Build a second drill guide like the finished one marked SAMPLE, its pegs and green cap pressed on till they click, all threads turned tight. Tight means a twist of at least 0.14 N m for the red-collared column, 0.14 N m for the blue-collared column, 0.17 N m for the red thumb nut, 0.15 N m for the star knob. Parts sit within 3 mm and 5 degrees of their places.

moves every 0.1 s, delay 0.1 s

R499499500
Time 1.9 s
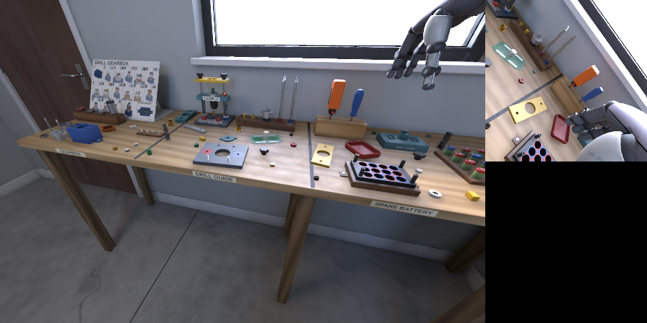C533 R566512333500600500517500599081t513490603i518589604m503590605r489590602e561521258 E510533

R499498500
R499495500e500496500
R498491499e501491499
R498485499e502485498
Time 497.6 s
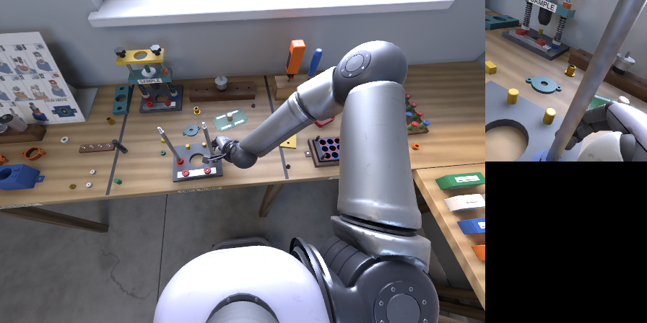C563 R473644331453588495490501599033t512517604i520562605m505562606r492534556e544548310 E494563

hold
hold
R498501500t500505500i500496500m500495500
Rt500511500i500490500m500488500
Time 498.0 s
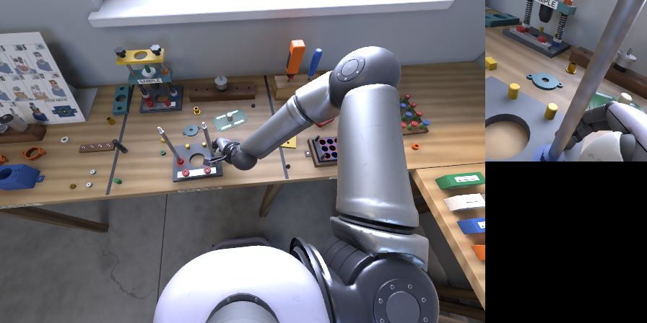C563 R473645331453588495490500599033t512517604i520562605m505562605r492534556e543550311 E494563

Rt500511500i500490500
Rt500504499i500499500m500498499
Rt502514495i499497498m500496497r500500498
Rt503526489i498490496m499491495
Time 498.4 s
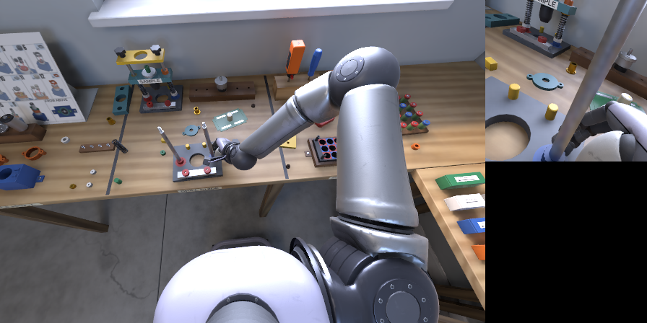C563 R473645331453588495490500599018t512524604i520555605m505554605r492534556e543550311 E494563

Rt504532484i498484494m499486493r500500497
R499500501501502500500t504530485
R499500500500508500500t505531484i498484494m500484493r500500498
R499500500500515500500r500500498
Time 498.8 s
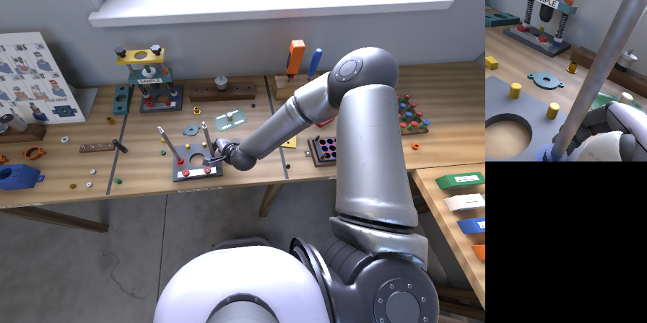C563 R473646331453588495490500600014t512527603i519554604m505554604r492534553e543550311 E494563

R498500500500521500500m499484493r500500498e485505502
R497500499500524500500r500500498
R497500500500525500500
R498500500500526500500r500500498
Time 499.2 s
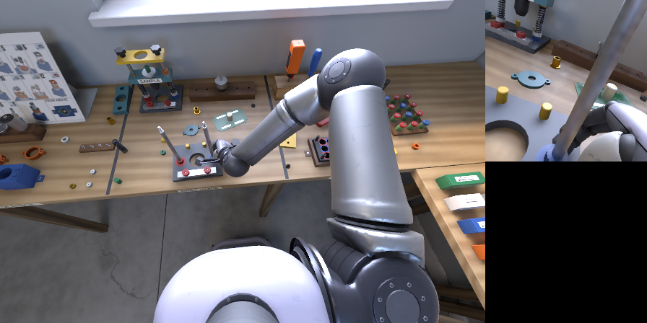C563 R472645331452588505511500599014t509527603i519553604m505554604r492534550e539551312 E494563

R498501500500526500500
R498501500500525500500
R498501501500518500500t512530486i499484494m500483492r500501499
R499501501500511500500
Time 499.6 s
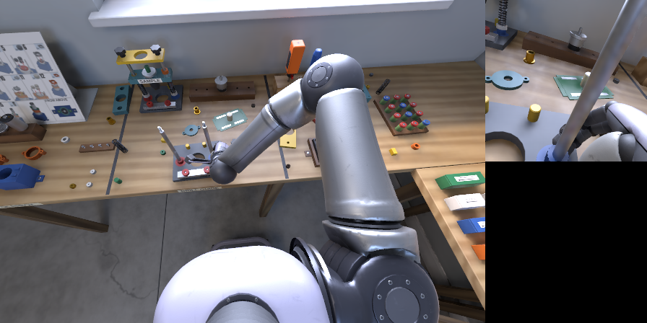C563 R472645331455588517537500593013t506528602i519553604m504554605r492534549e533553313 E494563

hold
Rt514529485r500501499
hold
hold
Rt508516494i498492497m500491496
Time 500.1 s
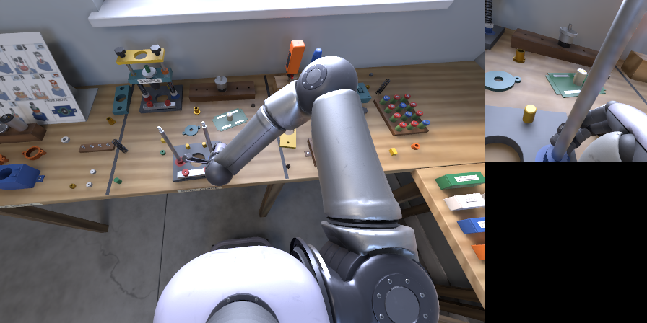C563 R472645331457588520543500590012t507528602i521552604m505554605r492536547e531554313 E494563

Rt499500500i499500500m500499500r500499501
Rt500498500i500502500m500501500
Rt500498500i500503500m500503500
Rt501498500i501504500m500504500
Rt503493501i500507501m500509501r500500502
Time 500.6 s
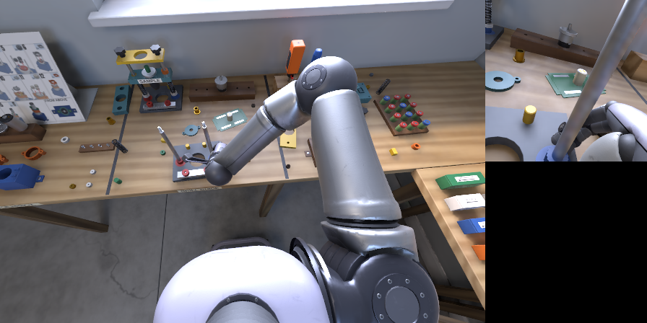C563 R472645331457588520543500590017t505525602i521554604m505555604r492535548e531554312 E494563

Rt506491502m500510501r500499504
Rt507492502m500510501r500499505
Rt505497501i499502500m500508501r500500505
Rm500506501r500500503
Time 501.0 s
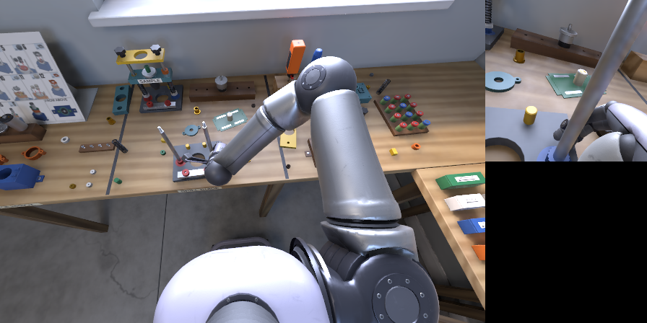C563 R472645331457588521543500590033t511516604i521561605m505563605r492534553e531554312 E494563

Ri499501500m500505501r500500502
hold
Rm500503501
Rm500502501
hold
Rm500501501
hold
R502497498m500500501
R508490496
R514481493
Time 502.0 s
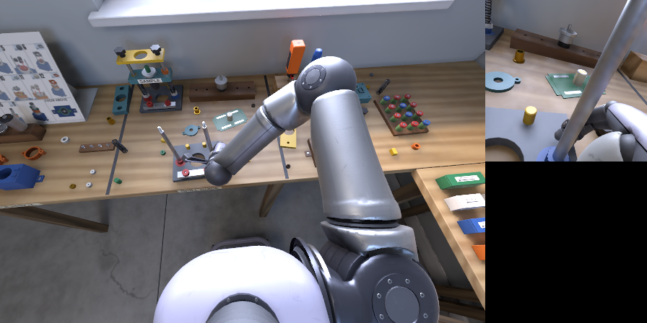C563 R472645331457588521543500590034t512516604i520562605m506566605r492534555e531554312 E494563

R519473490m500497500
R518475490
R512483493
hold
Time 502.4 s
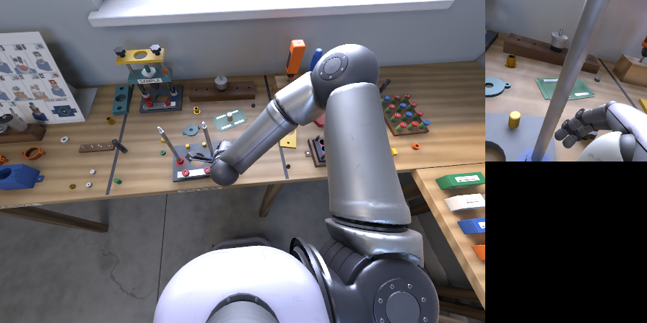C563 R476639329457588521543500590034t513516604i520562605m506564606r492534555e536548311 E494563

hold
hold
hold
Rt500499500i500502500m500499499
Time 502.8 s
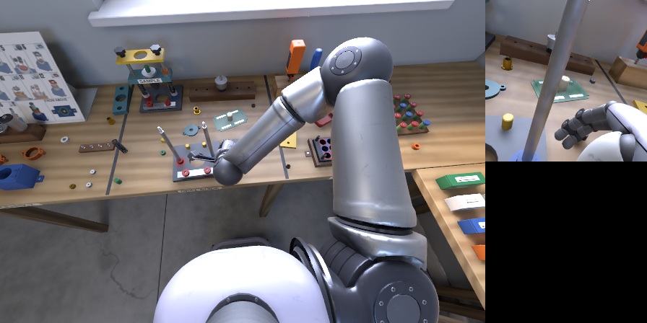C563 R479637328457588520543500590033t513516604i520562605m506563606r492534555e538546310 E494563

Rt500494501i499509501m499490494
Rt500484501i496518501m499481483
Rt500477499i495523499m499476467
Rt500479498i494519498m500484464
Ri498510498m500493478
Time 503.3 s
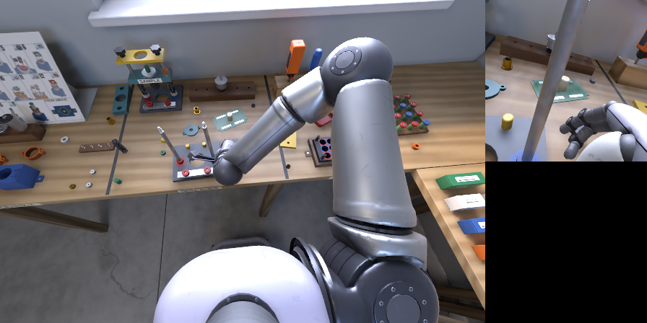C563 R479637328457588520543500590045t512503606i517579606m504543588r492534555e538546310 E494563

Ri498504499m501499490
Rm501500496
hold
R507499501t500511501i499492501m500500498
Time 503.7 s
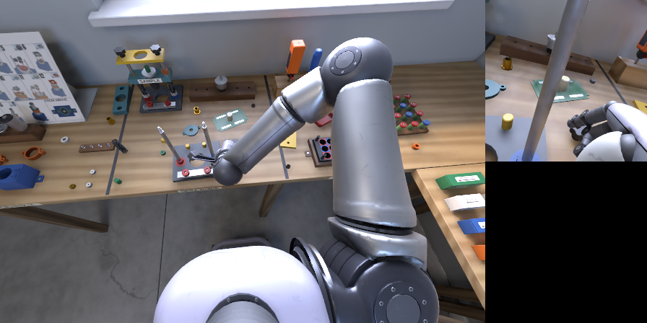C563 R479637328457588520543500590060t512490603i513588604m505537564r492534555e538546310 E494563

R519498504500502499500i499488501
R537497509500504499500t500514501i499488501e532495496
R554496514500506499500t500511500i500493499
R567496518500508499500t500512500i500493499
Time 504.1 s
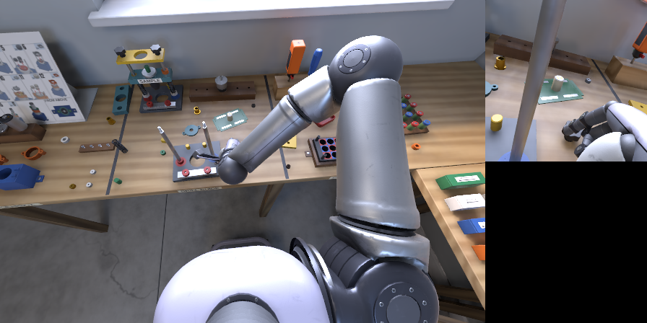C563 R482636329457588521544500590045t512499605i512578607m505537563r492534555e542545310 E494563

R574496519500510499500t500505500i500492500
R576496518500511499500t500504500i500496500
R576495517499512499500t500499500
R577495515499513499500t501509499i501492499m500500499
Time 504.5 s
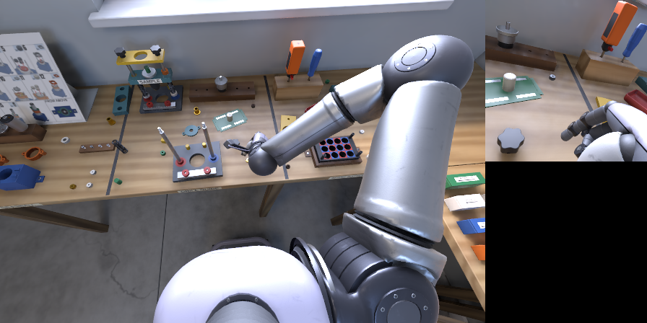C563 R506636335460588525553500585029t512510605i512568606m505537562r492534555e560542304 E494563

R577495513499514499500t500501500i500498500m501500500e552494463
R577496509499514498500t501511499i501489499m500500499e549497461
R577496506499515498500t500498500i500502500m500500501e545498459
R577496502499515498500e540497457
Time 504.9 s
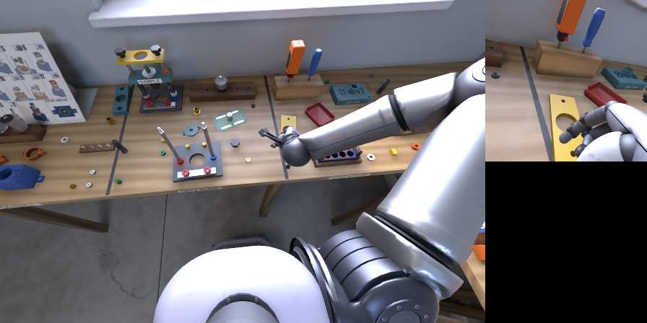C563 R531634340465589529565500576022t513515604i513563605m506537562r492534555e577540293 E494563

R577495498499515499500e534496456
R577495494499515499500
R577495490499515499500
R577496487499515499500
